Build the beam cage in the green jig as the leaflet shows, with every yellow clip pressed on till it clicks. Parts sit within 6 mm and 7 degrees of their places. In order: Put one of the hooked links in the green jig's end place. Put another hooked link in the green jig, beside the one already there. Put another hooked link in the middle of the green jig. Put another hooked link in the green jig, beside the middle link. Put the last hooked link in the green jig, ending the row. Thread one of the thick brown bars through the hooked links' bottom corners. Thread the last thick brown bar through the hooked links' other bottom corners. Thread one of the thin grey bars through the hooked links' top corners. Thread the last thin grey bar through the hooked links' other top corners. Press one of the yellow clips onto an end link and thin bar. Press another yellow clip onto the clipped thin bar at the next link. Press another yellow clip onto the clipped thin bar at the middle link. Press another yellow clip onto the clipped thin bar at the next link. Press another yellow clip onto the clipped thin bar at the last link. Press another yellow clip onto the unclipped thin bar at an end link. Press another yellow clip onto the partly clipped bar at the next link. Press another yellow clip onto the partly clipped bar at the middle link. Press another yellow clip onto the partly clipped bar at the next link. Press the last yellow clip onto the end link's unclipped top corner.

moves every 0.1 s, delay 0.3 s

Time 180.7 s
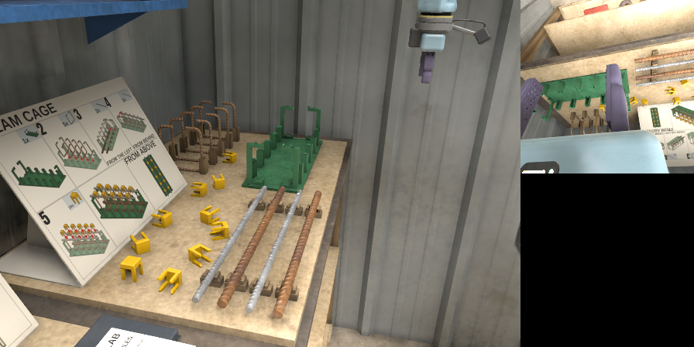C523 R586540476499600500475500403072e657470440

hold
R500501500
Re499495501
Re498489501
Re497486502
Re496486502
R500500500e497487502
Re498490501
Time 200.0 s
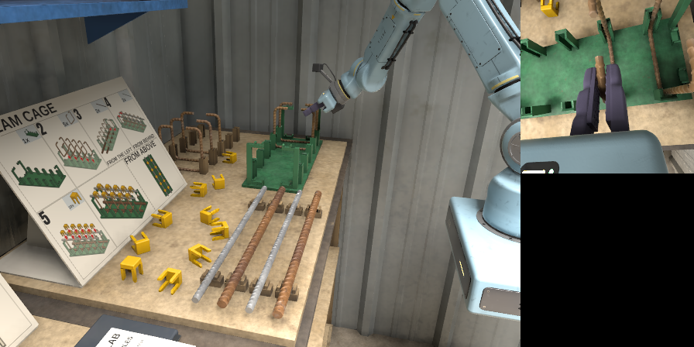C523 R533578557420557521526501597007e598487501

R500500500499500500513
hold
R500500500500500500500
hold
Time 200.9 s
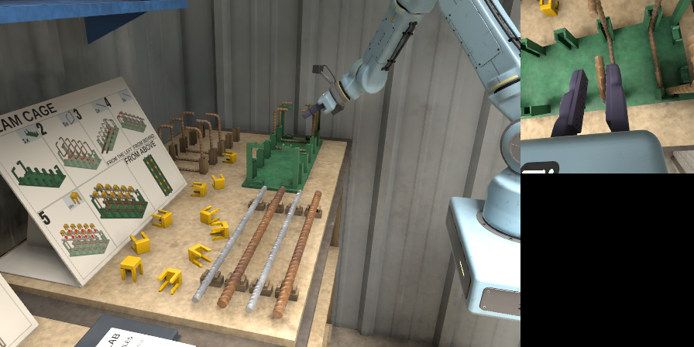C523 R533578558420557520526502597021e598487502

hold
R502493499
R503485499
R504476499
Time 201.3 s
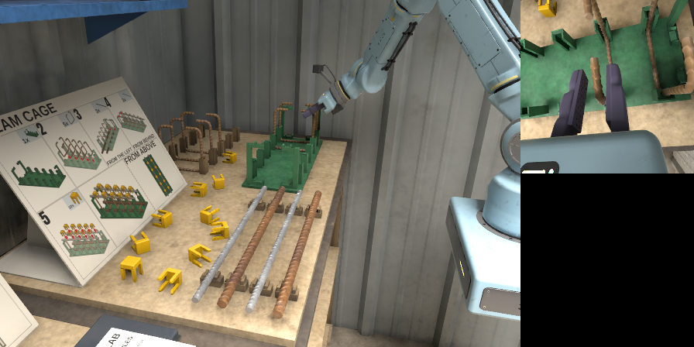C523 R533578558420557520526502596021e598487502

R502471499500500500503
R492474497501500500500
R478483496
R459491495502500499500e486503495
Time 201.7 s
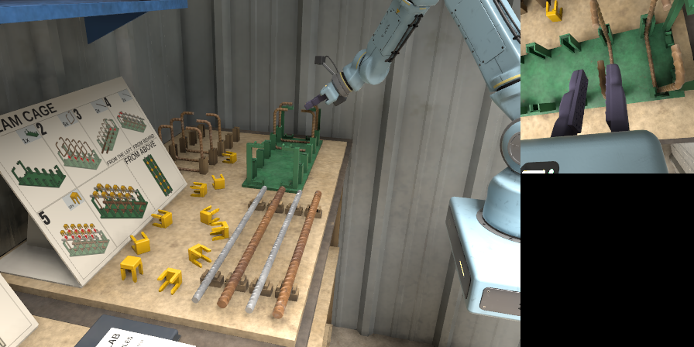C523 R534569558420557520526502596021e601482497

R446497494502500499500
R438502494502500500500
R434507494502500500500
R435511495502500500500
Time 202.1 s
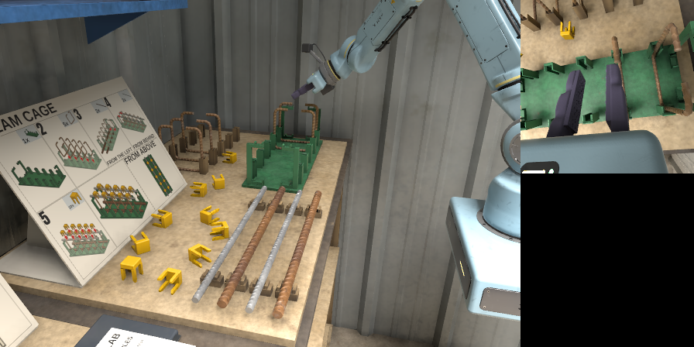C523 R518564556421557522526500597024e595483494

R436513496502500500500
R442514497502500500500
R451515499502500500500
R466514500
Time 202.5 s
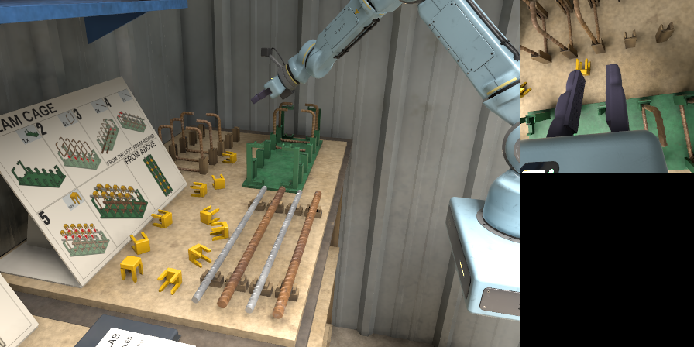C523 R490568553421557523526497597024e578494495

R480510501501500500500
R492504502
hold
hold
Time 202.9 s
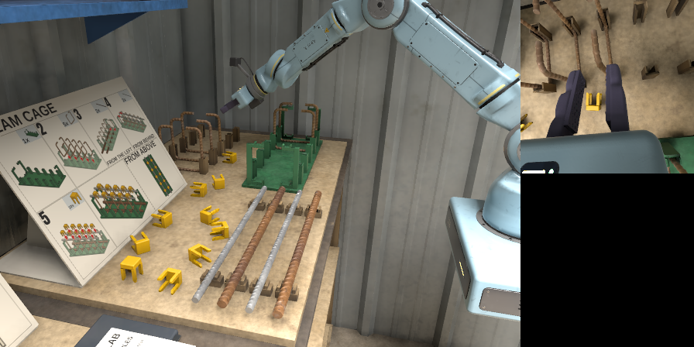C523 R474573553421557524526496597024e568504495

R500500500
R499501500
R496504501
R491507502
R486510503
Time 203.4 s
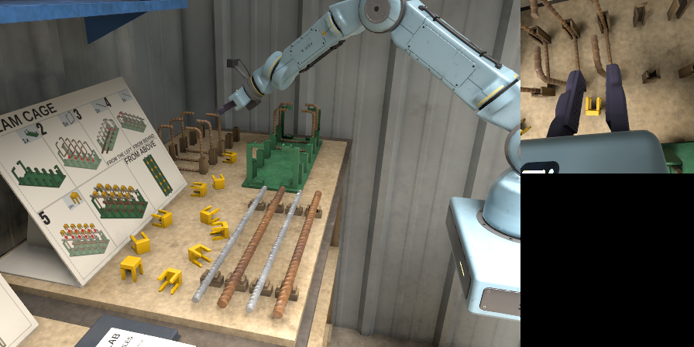C523 R473574553421557524526495596024e567505495

R484512503
R485511501
R488508499
R494504500
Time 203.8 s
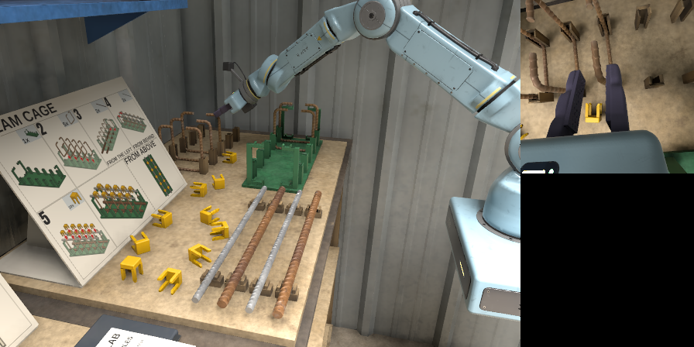C523 R469577554421557524526495596024e563511496

R498501500
hold
R500500500500500500476
R500500500
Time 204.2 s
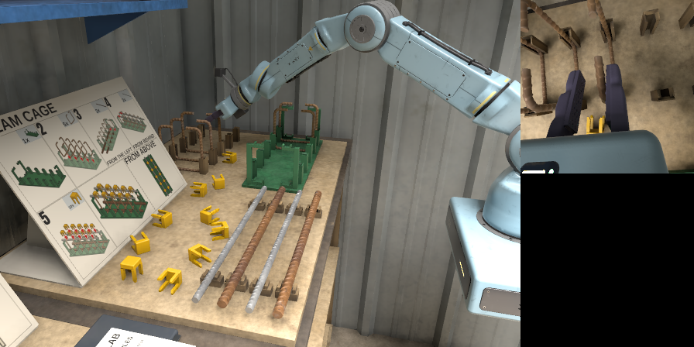C523 R465580554421557524526495596024e560515496

hold
hold
hold
hold
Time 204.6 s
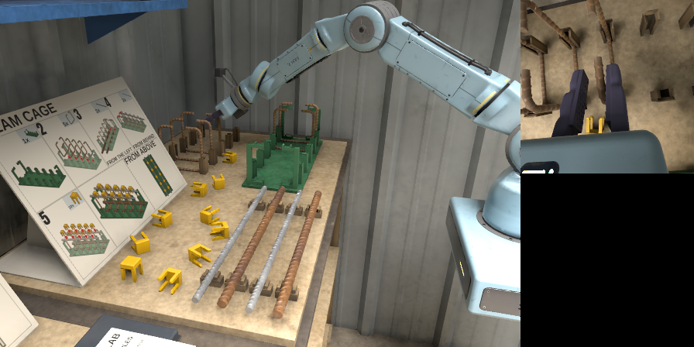C523 R464580554421557524526495596009e560515496

hold
hold
R500493500
R500484499
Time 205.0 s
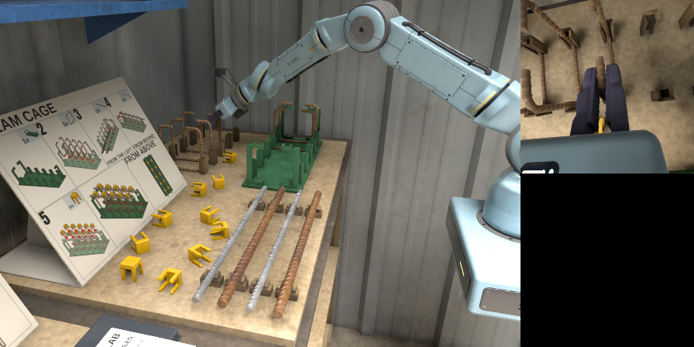C523 R464580554421557524526495596007e560515496

R499471498
R499461498
R501459498
R506464498
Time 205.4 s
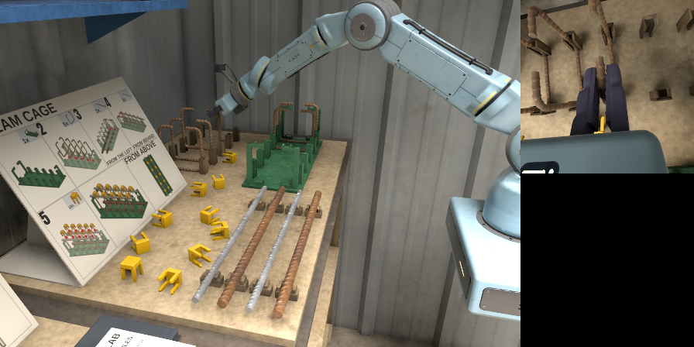C523 R464573554421557524526495597007e560512493

R518472495
R533481492499501501500
R548487489
R558492486499500500500
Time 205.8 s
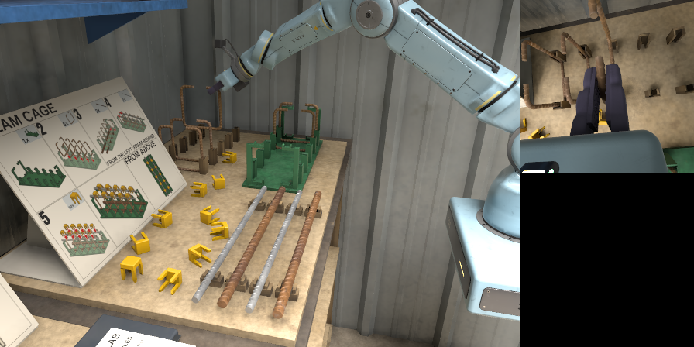C523 R468558552421557524526495597007e564502487

R563497485498499500500
R564501485
R564505485499500500500
R563507485499500500500
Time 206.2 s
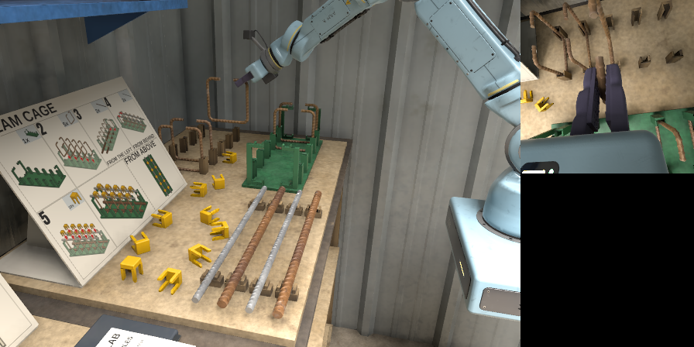C523 R492554546421557523526497596007e583485486

R555511487498500501500
R547516489
R531516493499500500500
R516513497
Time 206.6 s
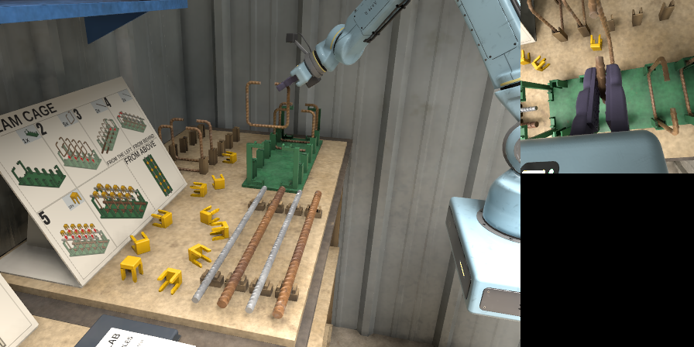C523 R519557540420556522526499597007e597475482

R506508499
hold
hold
R500500500
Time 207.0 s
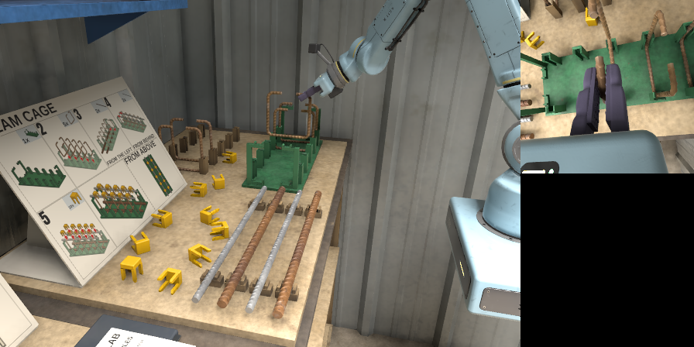C523 R527563538421557522526500597007e600475482

R500501500
R500505499
R500509499501500501500
R500515500
R500519500
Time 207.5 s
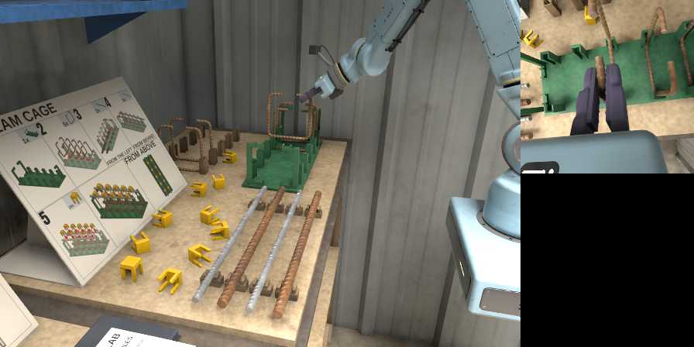C523 R528564538421557522526500596007e599475483

R500523501499500500500
R501525501
R501521502499500501500
R500513501498500501500
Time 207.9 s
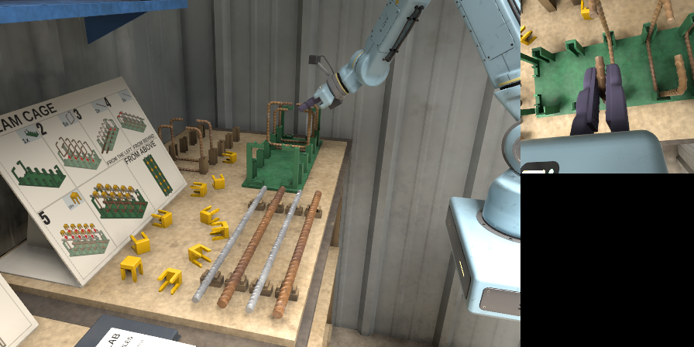C523 R527572538420556522526500596007e595479487

R501506501
R500501500
hold
hold
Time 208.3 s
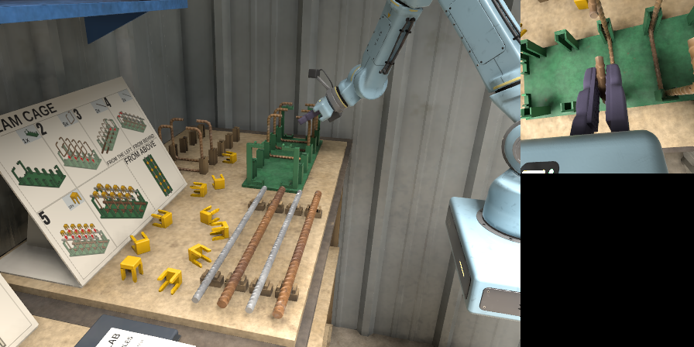C523 R528578539420556521526502596007e592482491

R500501500500500500513
hold
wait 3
R500500500
hold
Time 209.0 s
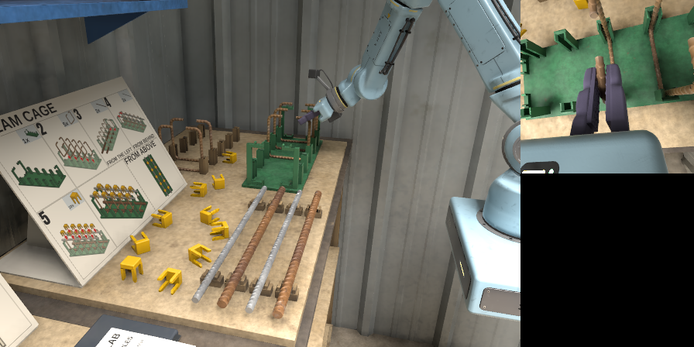C523 R528579539420556521526502596012e592482491

hold
R500500501
R501500503
R501500504
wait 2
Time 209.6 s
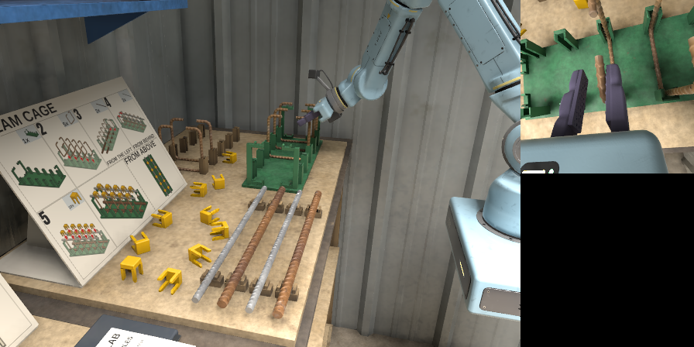C523 R528579539420556521526502596021e592483491

hold
R502493499
R503485499
R505476499
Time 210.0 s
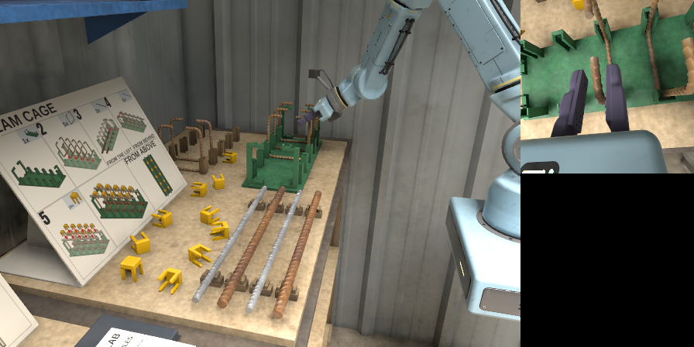C523 R528579540420556521526502596021e592483491

R503472499500500500503
R493475497501500502500
R479482496502499503500
R461492496503499503500
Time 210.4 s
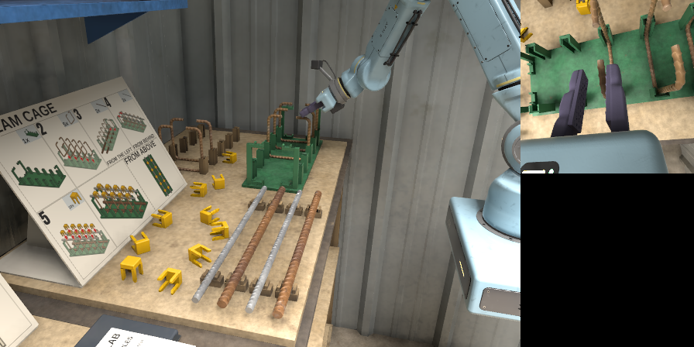C523 R529569540420556521526502596021e597478486

R448498495503500503500
R439504494503500503500
R436508495503500504500
R435512496503500504500e461527503
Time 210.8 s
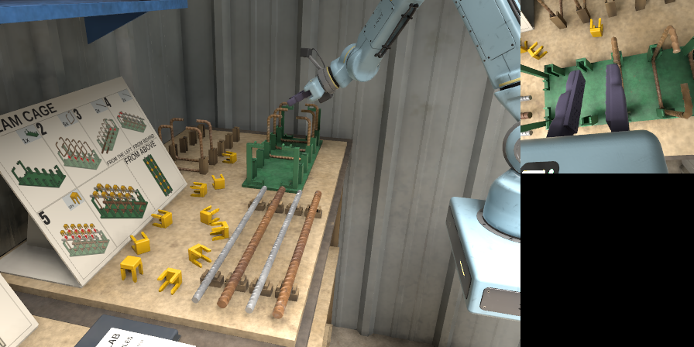C523 R514564538417551522526500597024e591479484

R437514497503500504500
R443515498503500504500
R452516498503500503500
R467512500502500503500
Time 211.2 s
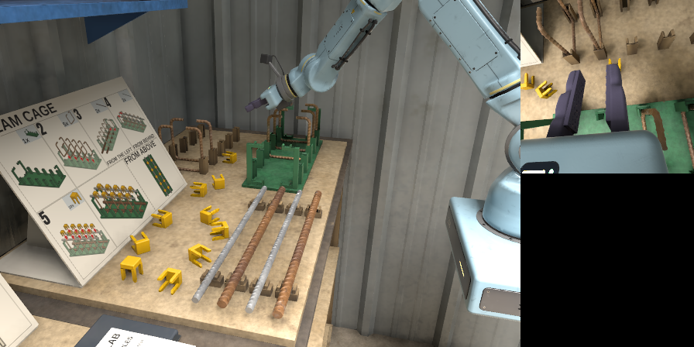C523 R486569536414546524526497597024e574490485

R481509502502500502500
R492505502
hold
hold
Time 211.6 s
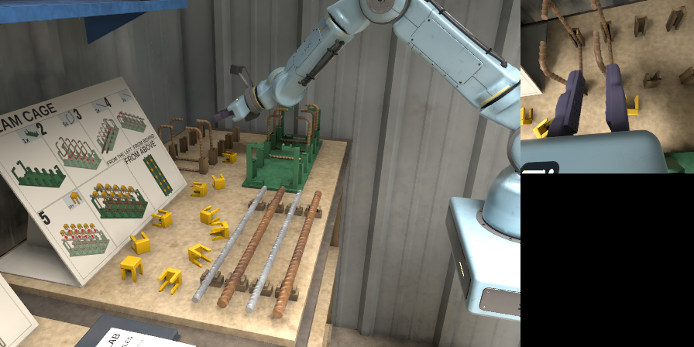C523 R471574536413542525526495596024e563501484

hold
R495503501
R490505502
R484508503
R482508503
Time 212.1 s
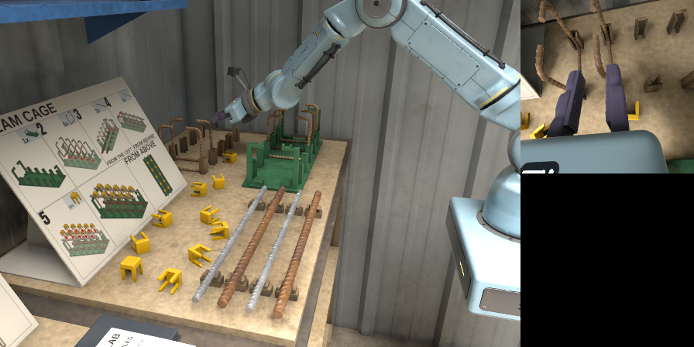C523 R470574536413541526526495596024e562502484

R483508502
R487506501
R493503500
hold
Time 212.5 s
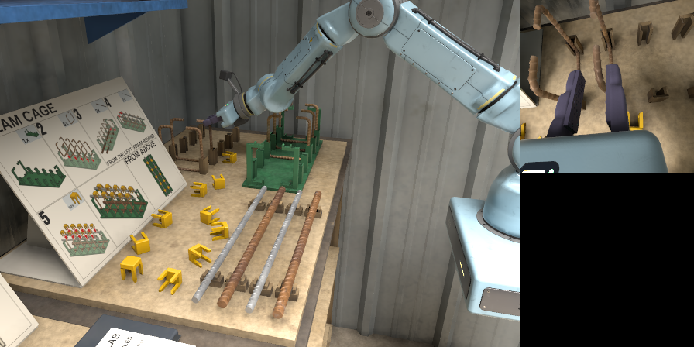C523 R463578537413541525526495596024e558508486

hold
R501499500499501500476
hold
R500500500500500500500
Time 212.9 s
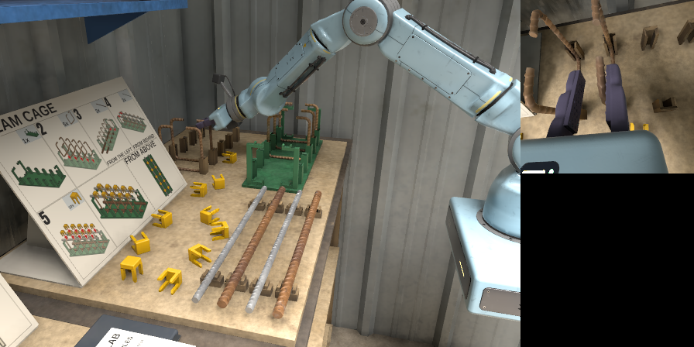C523 R460579537413541525526495596024e557510486

hold
hold
hold
hold
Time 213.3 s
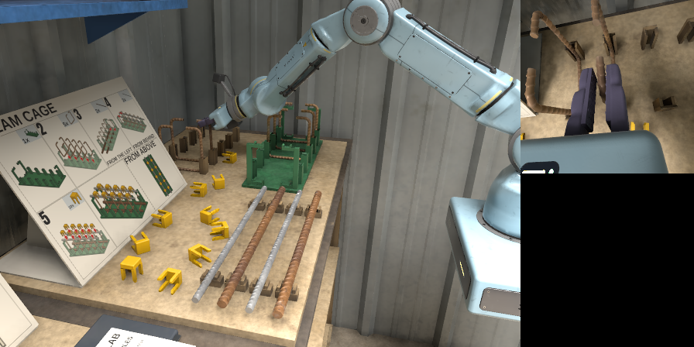C523 R460579537413542526526495596008e558510486

hold
R500493500
R499485499
R499471498
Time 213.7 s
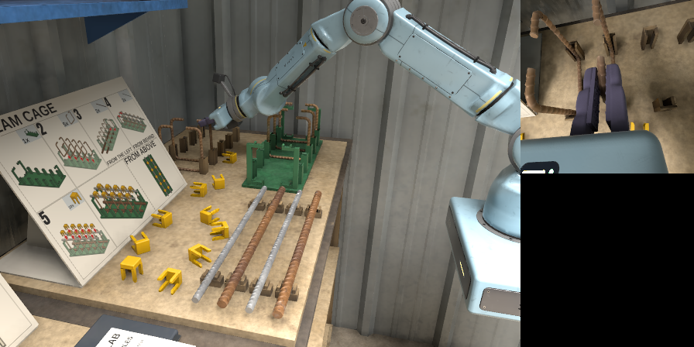C523 R460579537413542526526496596007e558510486

R499462498500500501500
R502459498
R506464497
R518472494
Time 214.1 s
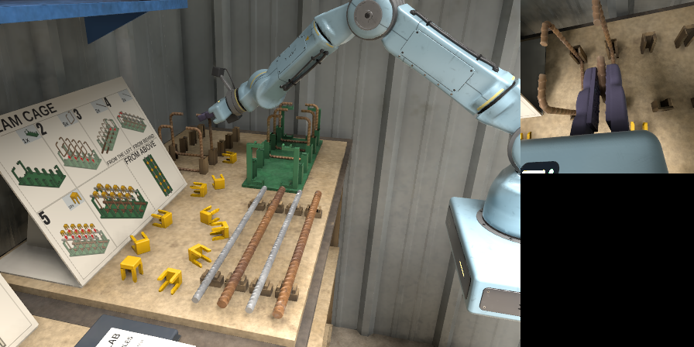C523 R460570537413542526526495596007e562504486

R532480491499500501500e525471492
R547486488
R558492485499500501500
R562497483499500500500
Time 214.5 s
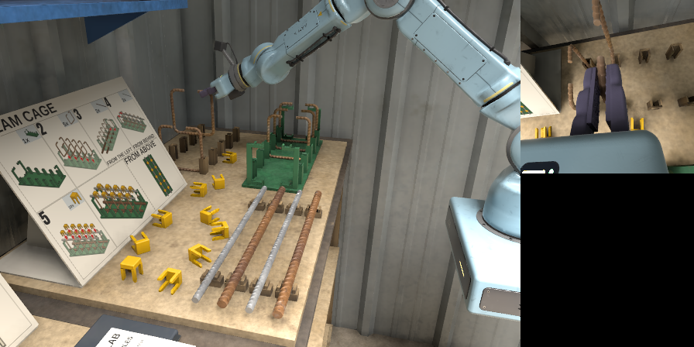C523 R466556534413542526526496596007e571493484

R563500484498500500500
R563504485
R561508485499500501500
R555512486499500501500
